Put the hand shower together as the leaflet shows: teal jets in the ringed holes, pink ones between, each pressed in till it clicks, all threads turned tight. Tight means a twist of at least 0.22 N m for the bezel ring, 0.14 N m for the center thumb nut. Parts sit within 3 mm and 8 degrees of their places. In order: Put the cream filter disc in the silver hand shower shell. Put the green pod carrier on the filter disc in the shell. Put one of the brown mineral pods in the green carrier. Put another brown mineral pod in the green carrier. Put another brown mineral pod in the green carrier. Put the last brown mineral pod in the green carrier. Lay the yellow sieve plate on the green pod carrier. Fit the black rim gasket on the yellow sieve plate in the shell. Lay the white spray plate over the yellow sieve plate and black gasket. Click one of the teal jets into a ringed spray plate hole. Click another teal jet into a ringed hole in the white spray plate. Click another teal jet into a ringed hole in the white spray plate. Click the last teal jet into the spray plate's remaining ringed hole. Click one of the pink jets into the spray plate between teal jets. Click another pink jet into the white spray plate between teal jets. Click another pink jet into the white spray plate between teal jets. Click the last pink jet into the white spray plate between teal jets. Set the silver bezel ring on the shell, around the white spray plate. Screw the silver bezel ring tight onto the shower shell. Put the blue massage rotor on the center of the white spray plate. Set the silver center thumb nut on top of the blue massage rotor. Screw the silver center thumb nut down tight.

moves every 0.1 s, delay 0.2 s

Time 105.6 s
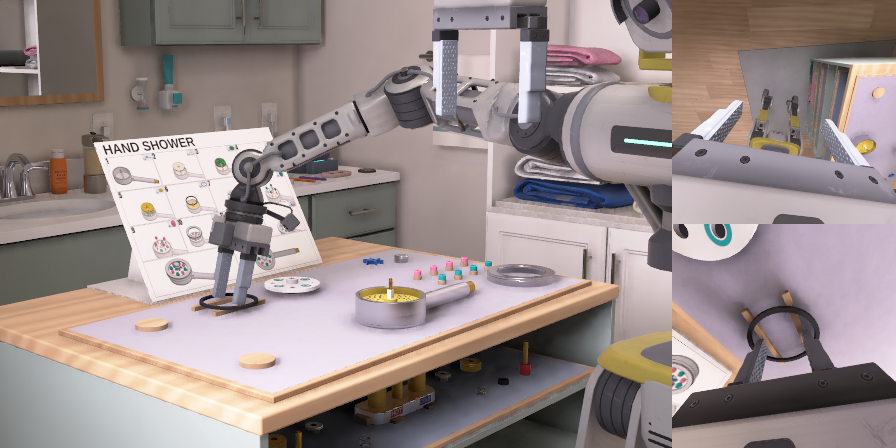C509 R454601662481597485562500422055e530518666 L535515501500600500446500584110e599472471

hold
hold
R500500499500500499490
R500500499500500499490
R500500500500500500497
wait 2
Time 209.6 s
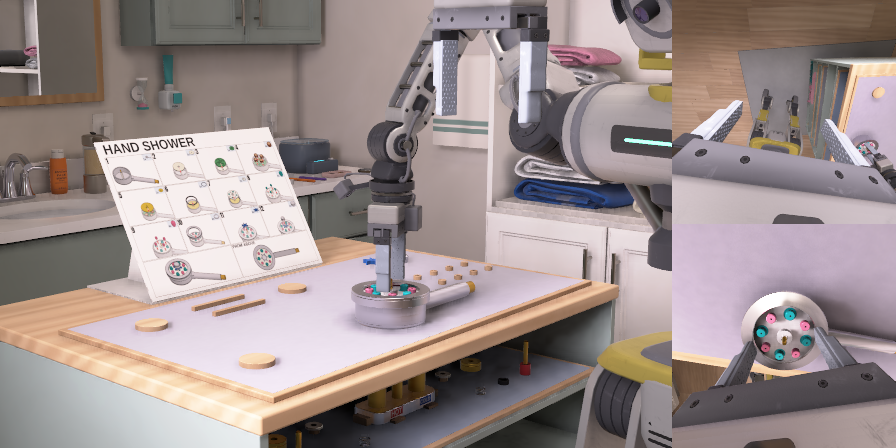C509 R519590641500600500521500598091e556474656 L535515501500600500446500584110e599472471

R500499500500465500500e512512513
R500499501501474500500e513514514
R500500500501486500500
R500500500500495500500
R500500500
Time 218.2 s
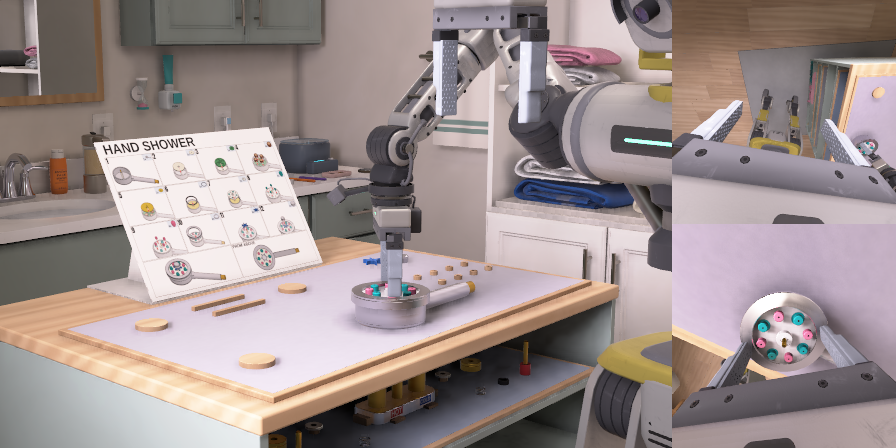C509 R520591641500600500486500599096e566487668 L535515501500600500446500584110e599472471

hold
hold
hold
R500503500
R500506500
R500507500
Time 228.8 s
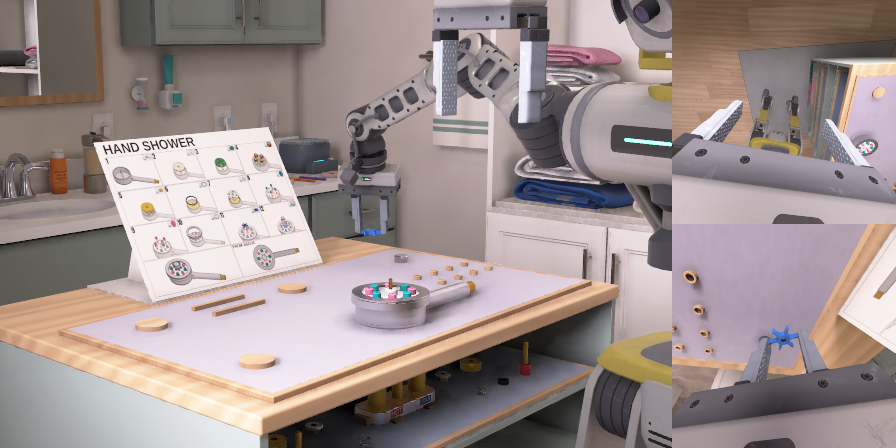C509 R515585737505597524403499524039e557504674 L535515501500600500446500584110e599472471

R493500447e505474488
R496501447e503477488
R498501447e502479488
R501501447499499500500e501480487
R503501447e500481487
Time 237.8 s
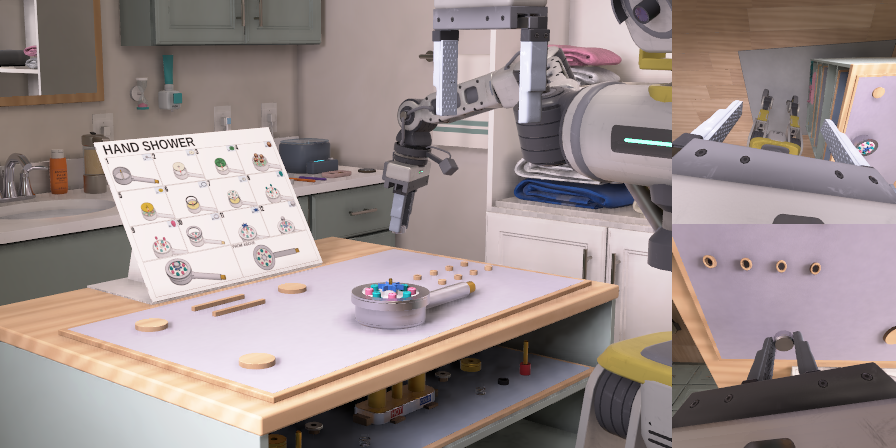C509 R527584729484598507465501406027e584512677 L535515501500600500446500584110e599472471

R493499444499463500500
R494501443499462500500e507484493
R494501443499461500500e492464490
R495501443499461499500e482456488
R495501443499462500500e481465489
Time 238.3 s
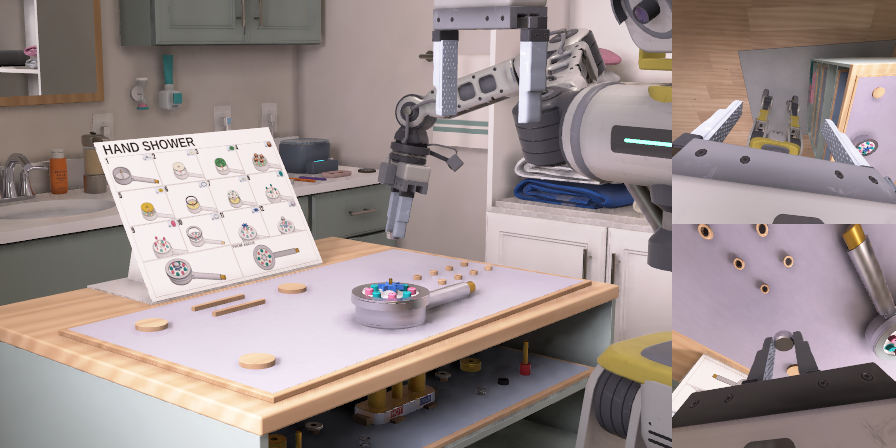C509 R524582699483598495536501407027e594504672 L535515501500600500446500584110e599472471

R495501443498465500500e486478492
R495501444499470500500
R494501445499473500500
R494501445499472500500
R495502446499468500500
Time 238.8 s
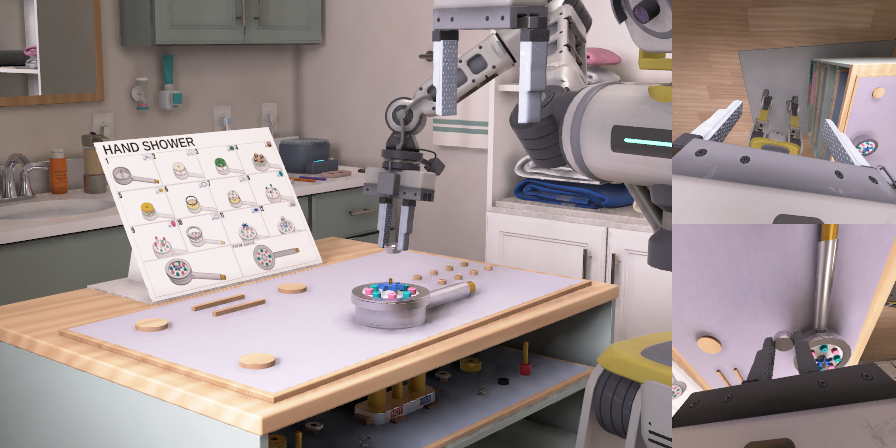C509 R522582669491599486585501448027e586488667 L535515501500600500446500584110e599472471

R496503450500463500500
R497503458500459500500
R499504473499464500500
R500505487499473500500
R500503496500485500500
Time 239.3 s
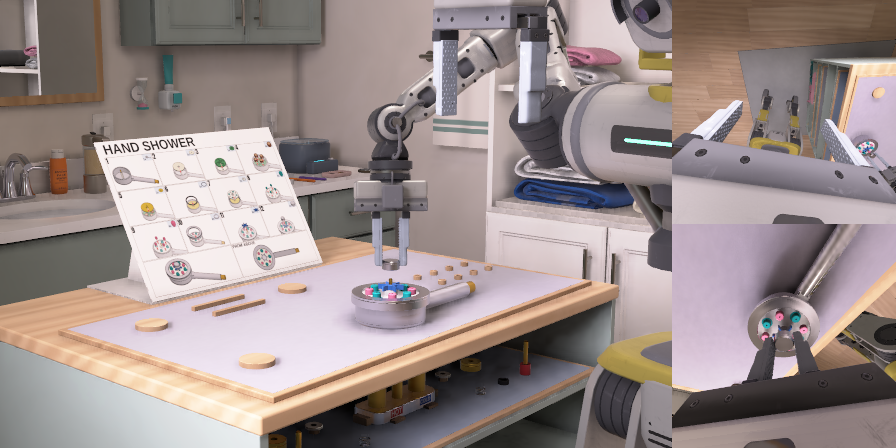C509 R520583643502599483599500512027e578489669 L535515501500600500446500584110e599472471

hold
hold
R500504501
R499507501500500499500
R499508500
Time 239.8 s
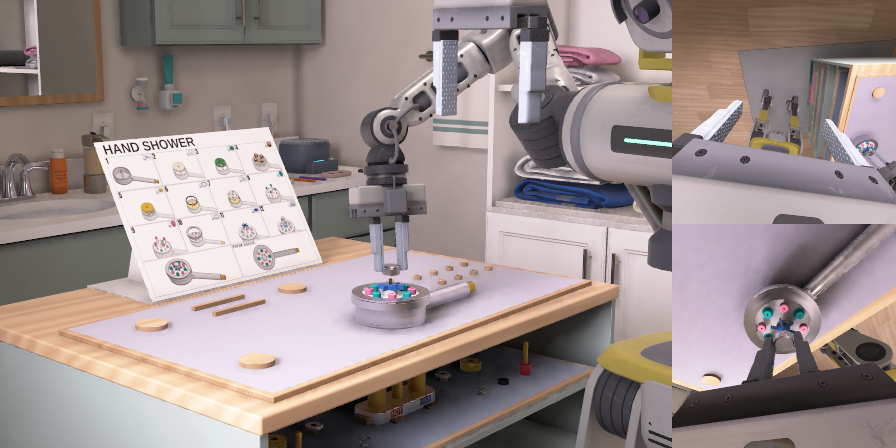C509 R520584641505599484595500530027e574491670 L535515501500600500446500584110e599472471

R500507500
hold
hold
hold
hold
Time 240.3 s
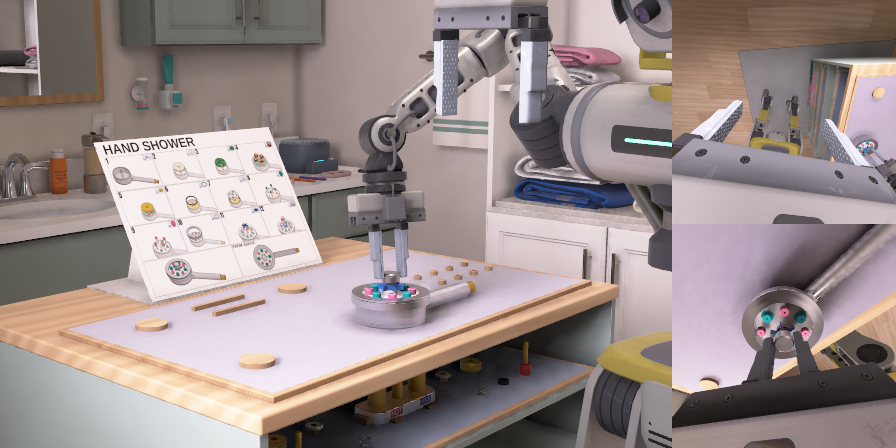C509 R519587642506598483595499530027e572492671 L535515500500600500446500584110e599472471

R500500501500500501511
hold
hold
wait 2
R500500500501495500500
R500500500501489500500
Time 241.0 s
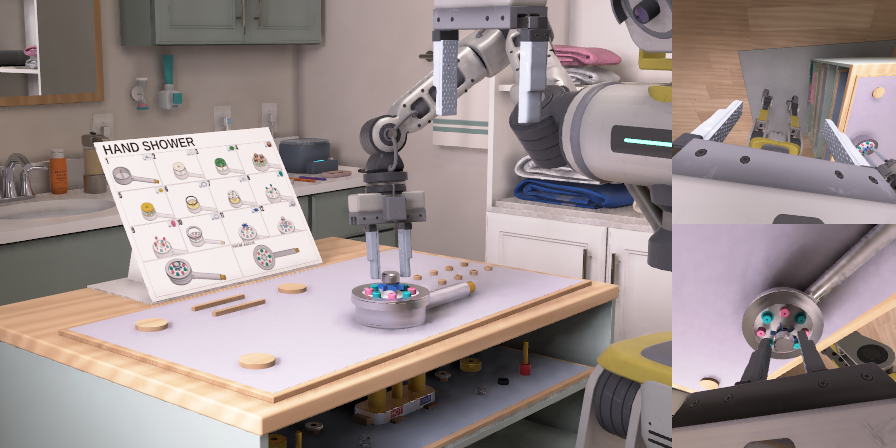C509 R519587642505598483595500530038e573492671 L535515501500600500446500584110e599472471

R500500500501483500500
R500500500502478501500
R501500500502476502500
R501500500502475502500
R501500501502475502500
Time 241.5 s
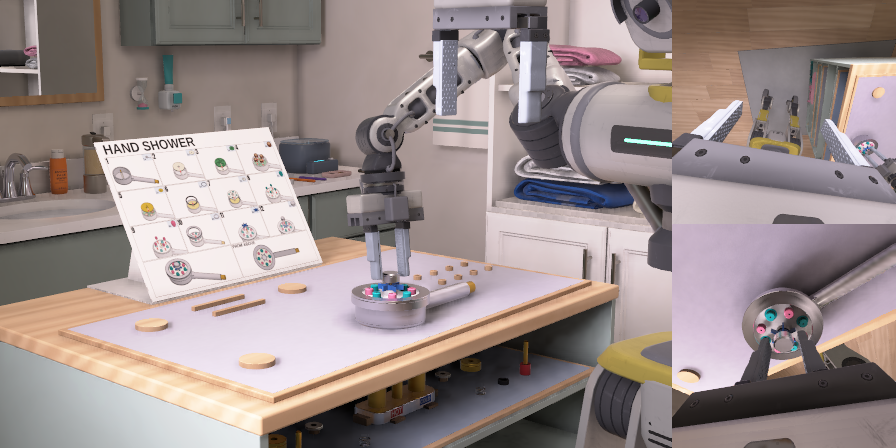C509 R519587642508599487586500552038e571493671 L535515501500600500446500584110e599472471

R500500501502475502500
R500500500502475502500e499505502
R500500500502474502500
R500500500501475502500
R500500500501475502500
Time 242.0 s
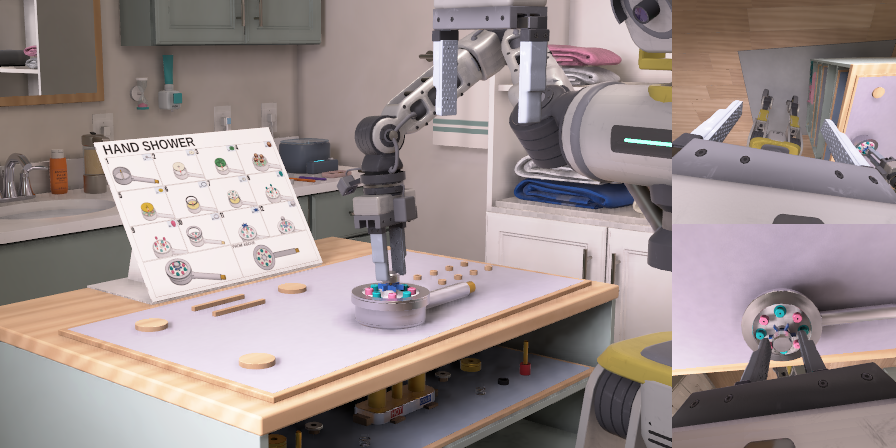C509 R520587642508600495553500585038e570494672 L535515501500600500446500584110e599472471

R500500500501475502500
R500499500500475503500
R499499500500475503500
R500500500500475502500
R499500500500475502500
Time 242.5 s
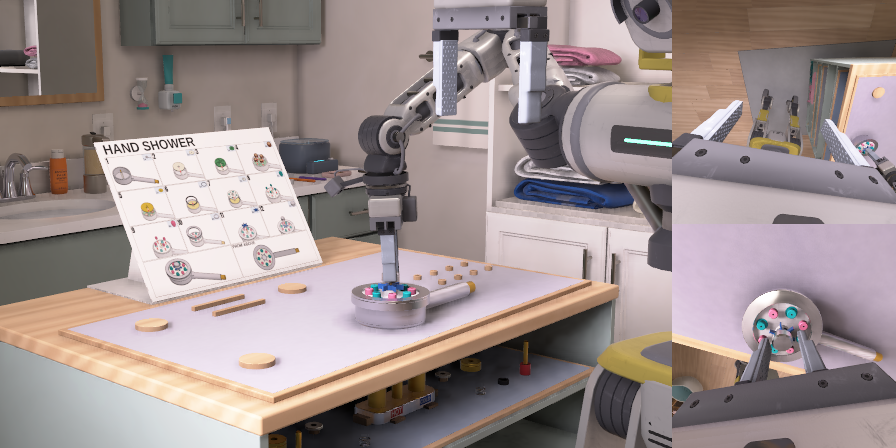C509 R520587642505600500508500600038e571495672 L535515501500600500446500584110e599472471

R499500500499477503500
R500500499499481502500
R500500499500486501500e504504502
R500500500500493501500
R500500500500498501478
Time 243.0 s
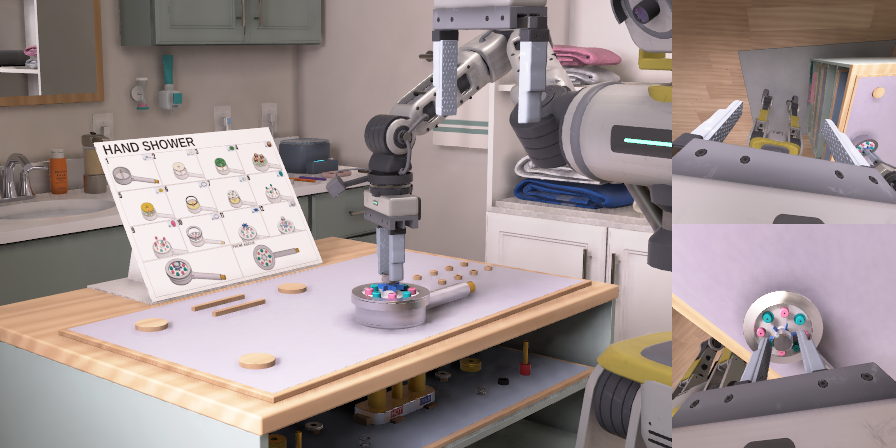C509 R519587642501600500465500594038e573495672 L535515501500600500446500584110e599472471

R500500500500500500500
hold
hold
hold
hold
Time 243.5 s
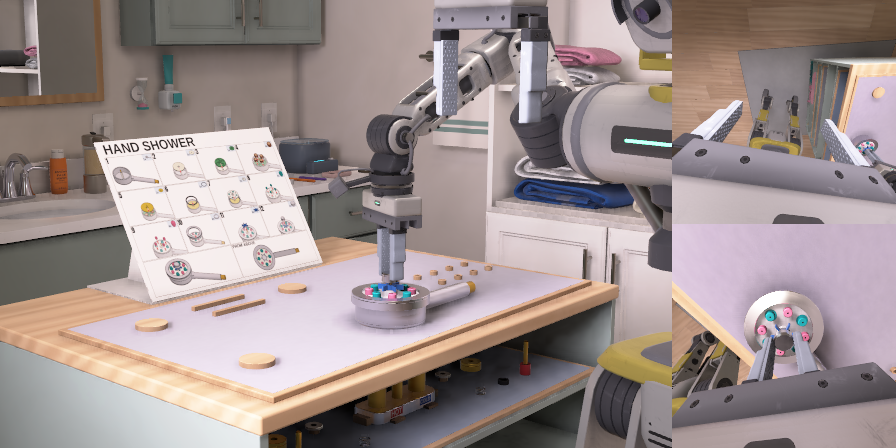C509 R520587642500600500459500591026e574496673 L535515501500600500446500584110e599472471

R499500501500515500500
R499500501500532500500
R499500501500545500500
R499500501500552500500
R499500501500556500500e499497499
R499500501500557500500
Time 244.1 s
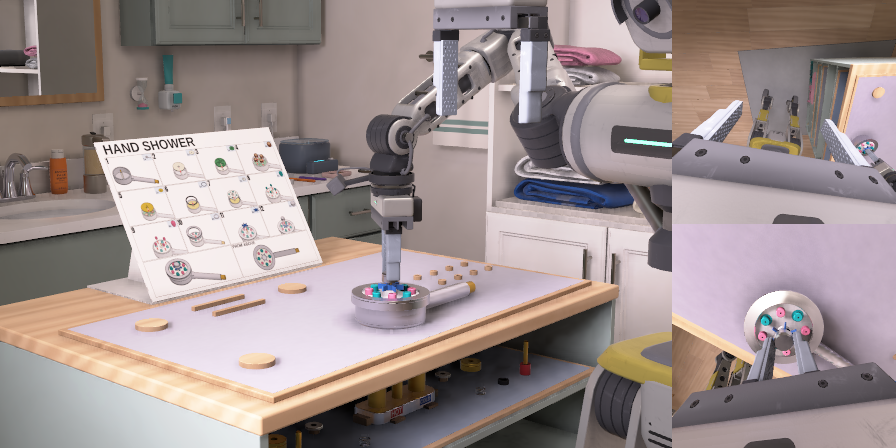C509 R520587642500600500497500600026e573495672 L535515501500600500446500584110e599472471

R499500501500557500500
R499500501500557500500
R499500502500557500500e500496499
R499500502500557500500
R500500502500557500500
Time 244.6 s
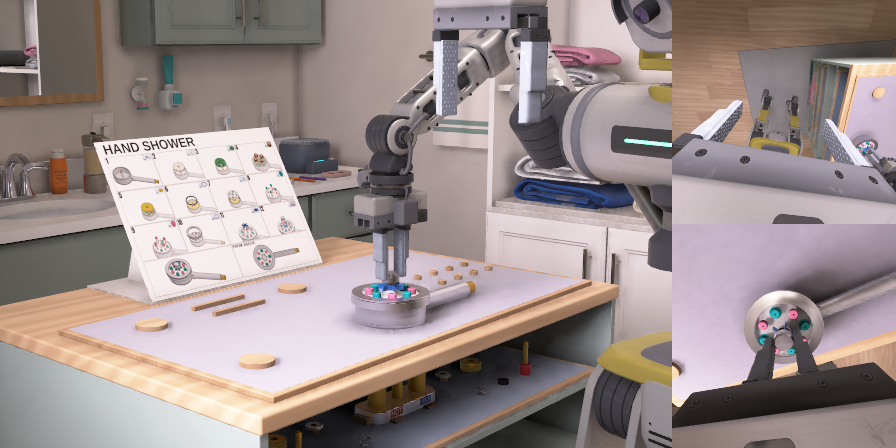C509 R520587641501600500584499554026e572492671 L535515500500600500446500584110e599472471

R500500502501557500500
R500500502501557500500e499495497
R500499502501557500500
R500499502501557500500
R500499502501558500500
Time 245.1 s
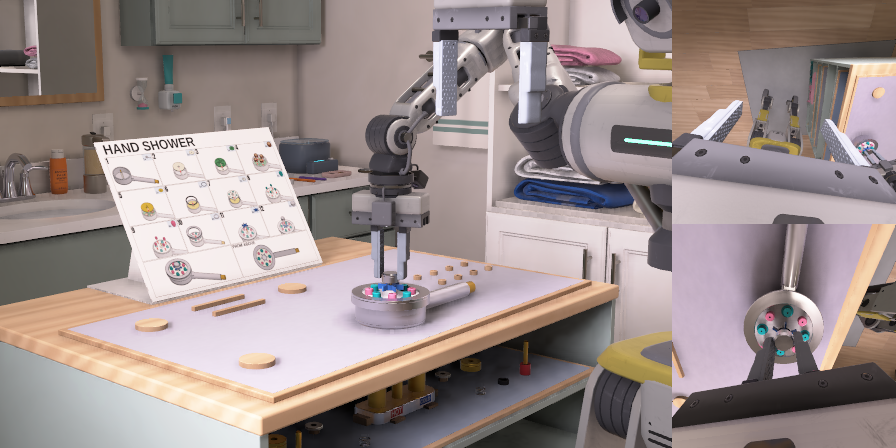C509 R519587641500600499589500455026e571490670 L535515500500600500445500584110e599472471

R500499502501558500500e497493497
R500499501500557500500
R500499501500557500500
R500499501500557499500
R500499501500556499500
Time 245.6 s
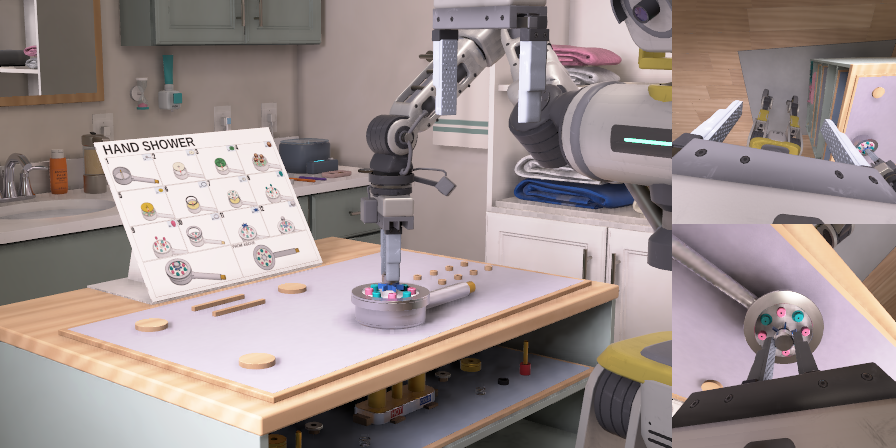C509 R519587642499600499505499400026e569486668 L535515501500600500446500584110e599472471

R500499501500556500500e496493494
R500499501501556500500
R500499501500556500500
R500499501500556500500
R500499501500556499500e493491492
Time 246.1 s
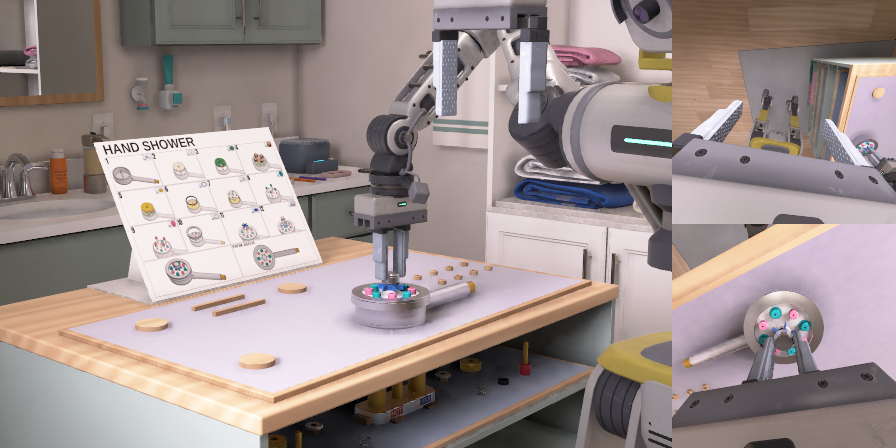C509 R519587642500600500416500445026e566482664 L535515500500600500445500584110e599472471

R500499500500556500500
R500499500500556500500
R500499500500556499500e491490489
R500499500500554499500
R500499500500545500500e476478472
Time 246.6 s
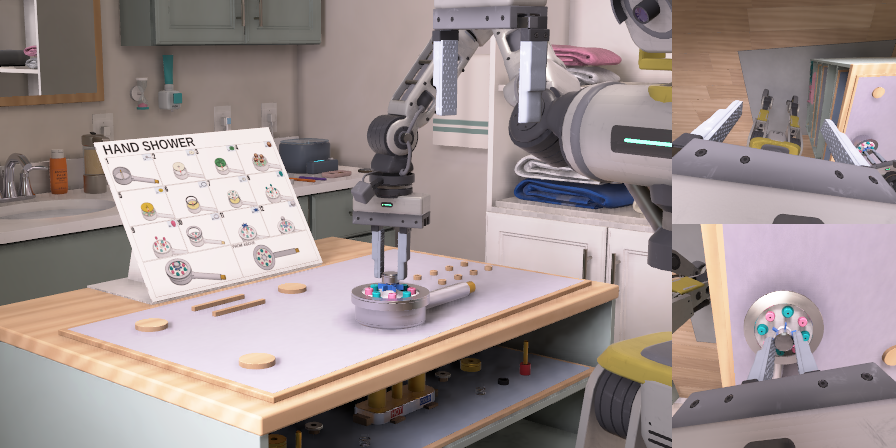C509 R519587642499600500410500545026e562476659 L535515501500600500446500584110e599472471

R500499500500534500500
R500499500500523499500
R500499501500512500500
hold
hold
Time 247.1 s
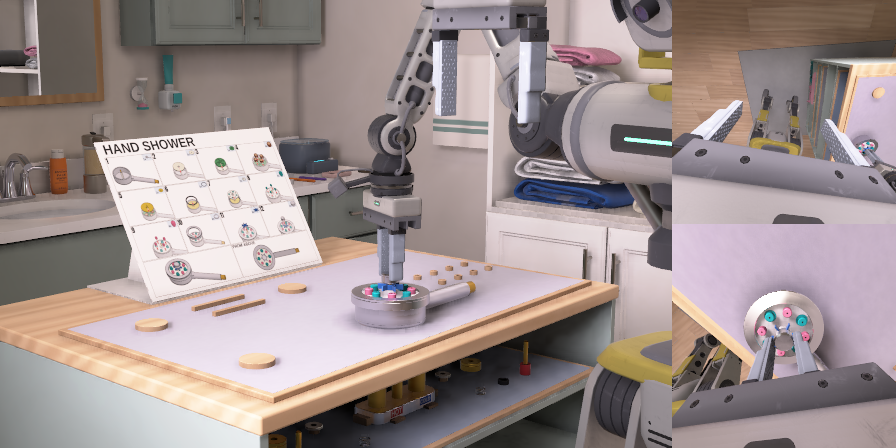C509 R519587642500600500464500593026e551467646 L535515500500600500446500584110e599472471

hold
R500499500500499500510
R500499500500499500509
hold
hold
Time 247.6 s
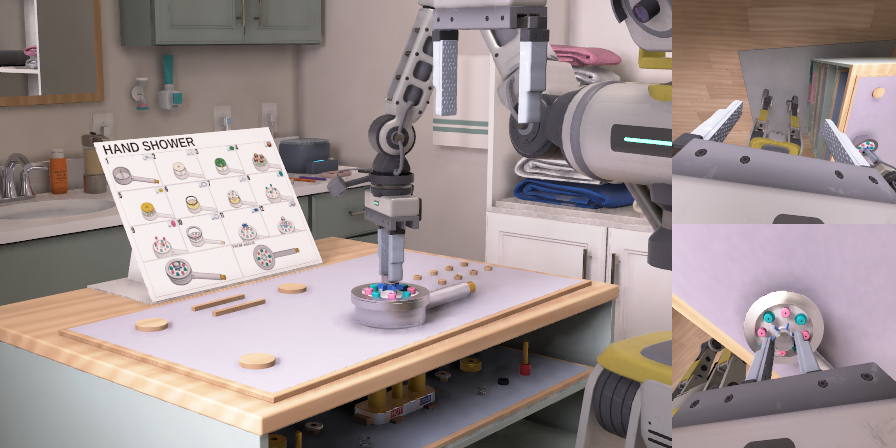C509 R519587642500600500467500595036e550467645 L535515501500600500446500584110e599472471

R500500500500493500500
R500500500500479500500
R500500500500465500500
R500500500500453500500
R500500500501447500500
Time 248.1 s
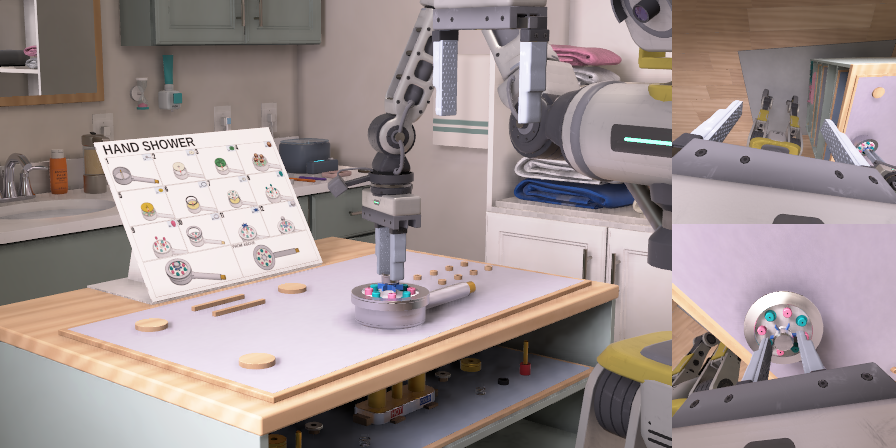C509 R519587642500600500454500589035e551467646 L535515501500600500446500584110e599472471

R500501500501445500500
R501500500500444500500
R500500500500444500500e516514518
R500500501500445500500
R500500500500445500500
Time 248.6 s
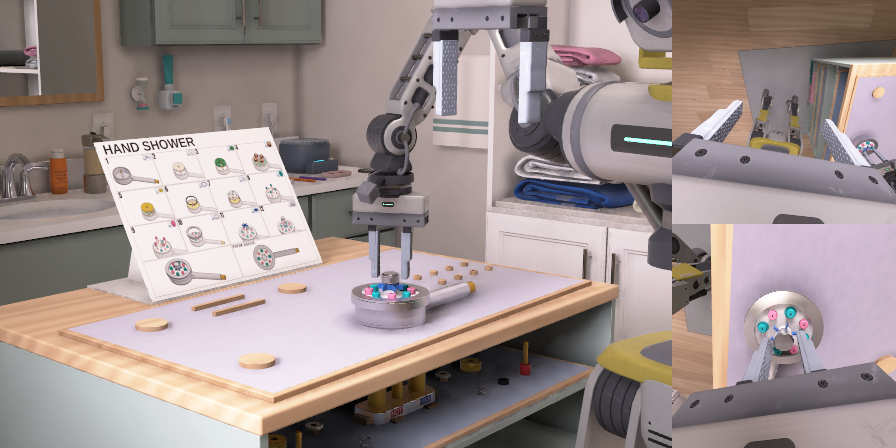C509 R519587642500600500401500513035e558472655 L535515501500600500446500584110e599472471

R500500500500444500500
R500500500500444500500
R500500500500444500500
R500500500500444500500
R500500500500444500500
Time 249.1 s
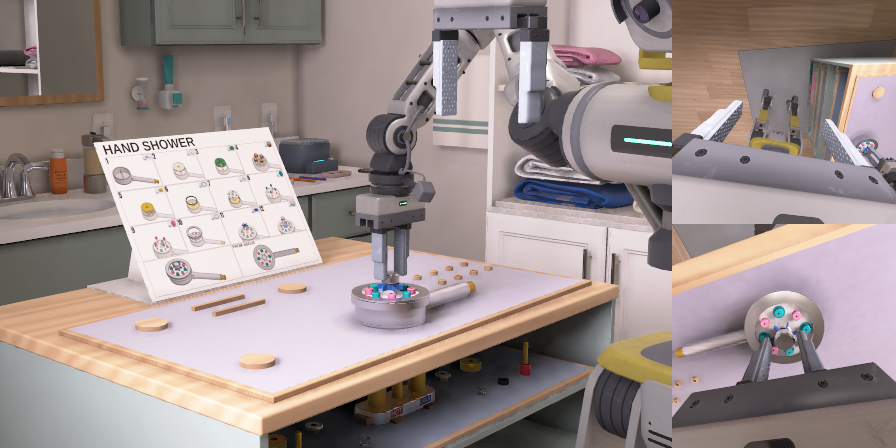C509 R519587642500600500438500422035e564479662 L535515501500600500446500584110e599472471

R500500500500445500500
R500500500500445500500e508510508
R500500500500444500500
R500500500500444500500
R500500500500444500500
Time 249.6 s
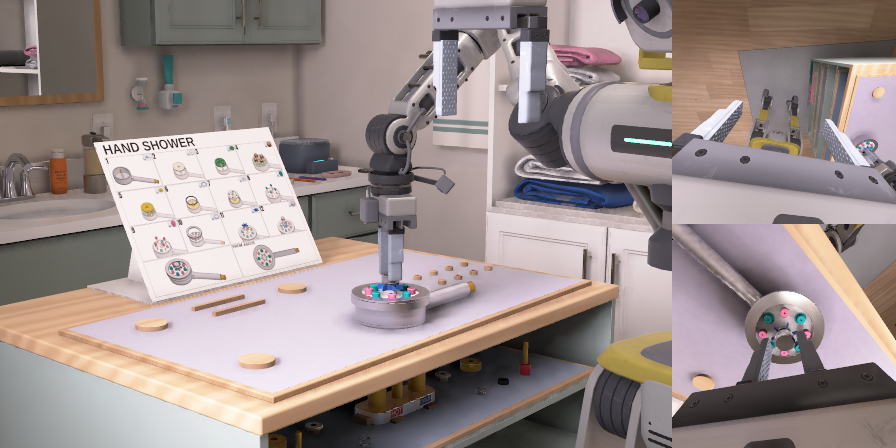C509 R519587642500600500536500407035e568484666 L535515501500600500446500584110e599472471

R500500499500444500500
R500500500500444500500
R500500500499444500500
R500500500500445500500e505509505
R500500500500445500500
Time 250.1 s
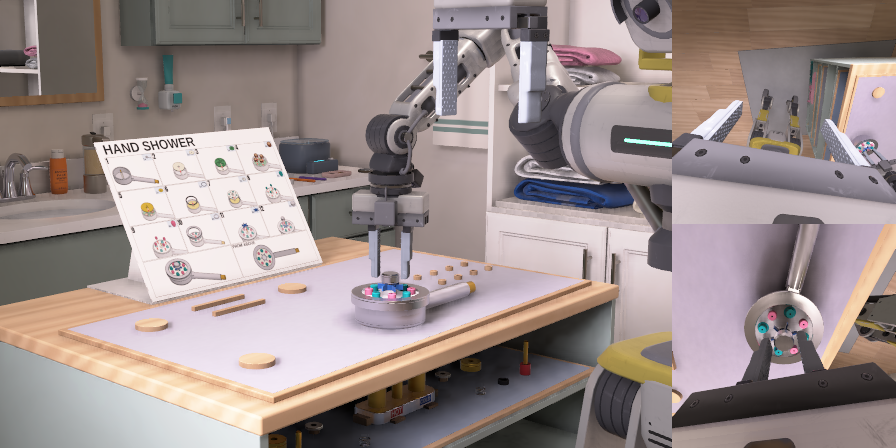C509 R519587642500600500599500484035e570487668 L535515501500600500446500584110e599472471

R500500500500444500500
R500500500500444500500
R500501500500444500500
R500501500500444500500
R500500500500444500500
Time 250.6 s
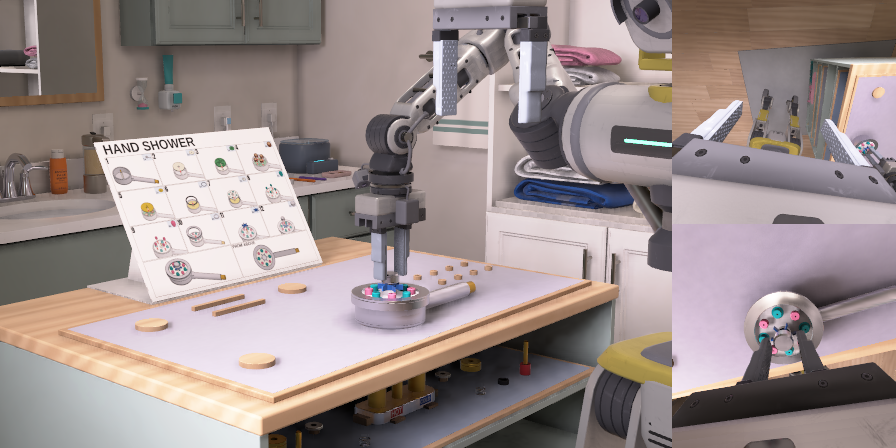C509 R519587642500600500564500577035e572491670 L535515501500600500446500584110e599472471

R500500500500448500500e502506503
R500500500500456500500
R500500500500468500481
R500500500500484500500
hold
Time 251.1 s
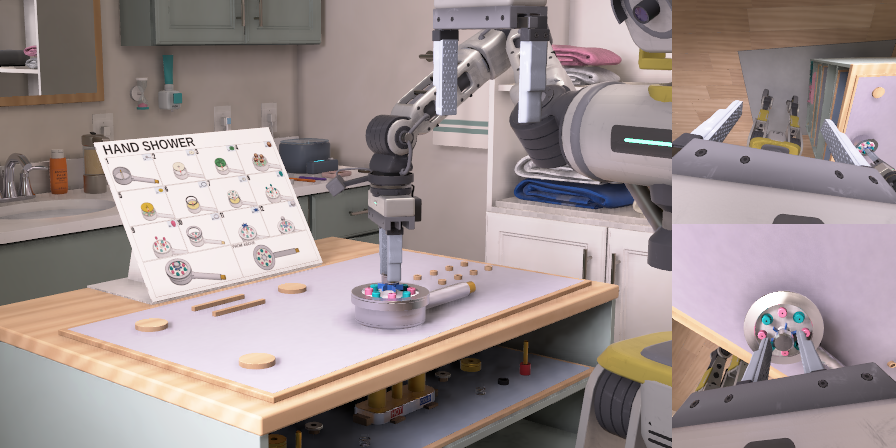C509 R519587642500600500474500596035e573493672 L535515501500600500446500584110e599472471

R500500501
hold
hold
R500500501500515500500
R500500501500532500500
R500500501500545500500e499498499
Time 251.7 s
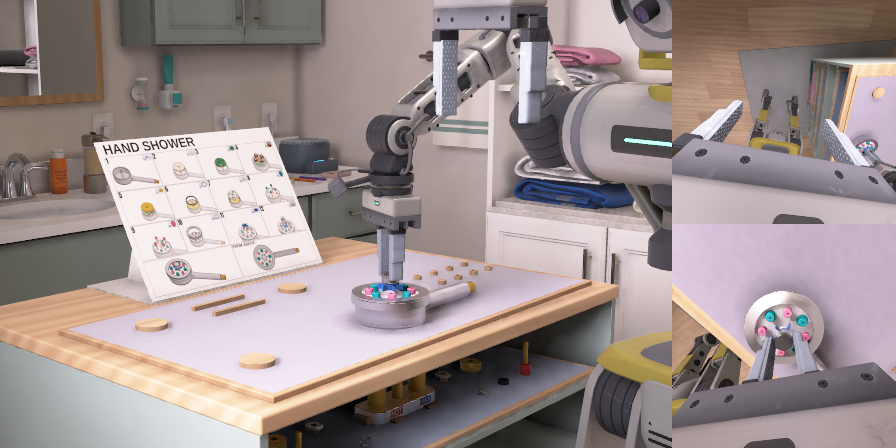C509 R519587642500600500462500593026e573494672 L535515500500600500446500584110e599472471

R500500501500552500500
R500500501500556500500
R500500501500557499500
R500500501500557499500e498497498
R500500501500557500500
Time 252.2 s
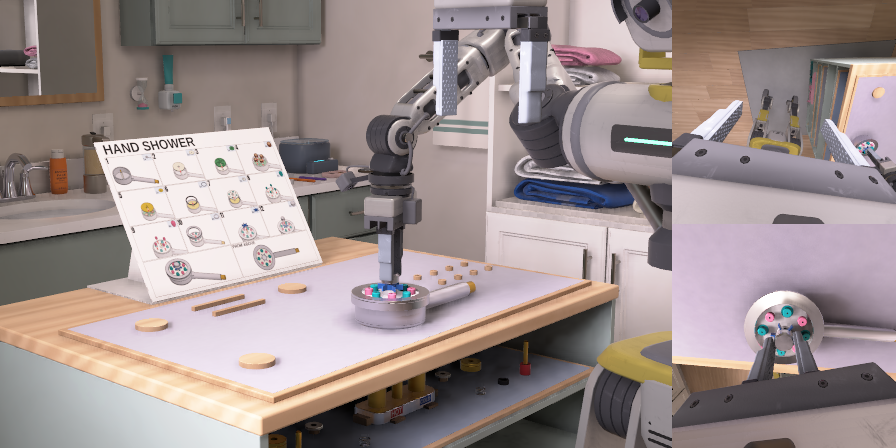C509 R519587642500600500548500588026e572492671 L535515500500600500446500584110e599472471

R500500501501557500500
R500500501501557500500
R500500501500556500500
R500500501500556500500e498495498
R500500501500557500500
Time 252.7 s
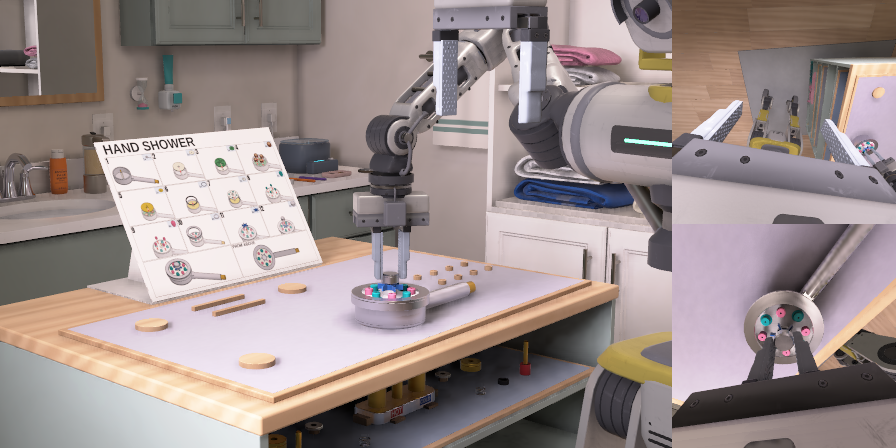C509 R519587642500600500600500503026e570489669 L535515500500600500446500584110e599472471

R500500501500557500500
R500500501500556499500
R500500501500556499500
R500500501500556500500e496493495
R500500501500556500500
